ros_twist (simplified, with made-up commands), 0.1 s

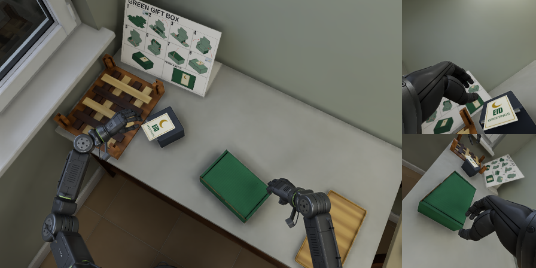R 602 -116 155, -2 -3 -100, 34 94 -4, 32, tips 13 17 105, 18 62 105, 4 62 105, -11 63 102, -23 64 92. L 594 443 168, 67 -45 -59, -58 17 -79, 21, tips 13 -23 105, 18 -56 106, 3 -56 105, -11 -57 102, -23 -58 92. Base. Camera 263 -15 1316, 33 19 -93, 50 -87 0

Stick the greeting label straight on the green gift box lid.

right_twist: {linear: {x: 0.000, y: 0.000, z: 0.000}, angular: {x: 0.00, y: 0.00, z: 0.00}}
right_gripper: {position: 0.032}
right_thumb: {thumb_x: 0.000, thumb_y: 0.000, thumb_z: 0.000}
right_index: {index_x: 0.000, index_y: 0.000, index_z: 0.000}
right_middle: {middle_x: 0.000, middle_y: 0.000, middle_z: 0.000}
right_ring: {ring_x: 0.000, ring_y: 0.000, ring_z: 0.000}
right_little: {little_x: 0.000, little_y: 0.000, little_z: 0.000}
left_twist: {linear: {x: -0.075, y: 0.019, z: -0.027}, angular: {x: 0.34, y: 0.23, z: -0.23}}
left_gripper: {position: 0.020}
left_thumb: {thumb_x: 0.000, thumb_y: 0.000, thumb_z: 0.000}
left_index: {index_x: 0.000, index_y: 0.000, index_z: 0.000}
left_middle: {middle_x: 0.000, middle_y: 0.000, middle_z: 0.000}
left_ring: {ring_x: 0.000, ring_y: 0.000, ring_z: 0.000}
left_little: {little_x: 0.000, little_y: 0.000, little_z: 0.000}
cmd_vel: {linear: {x: 0.000, y: 0.000}, angular: {z: 0.00}}
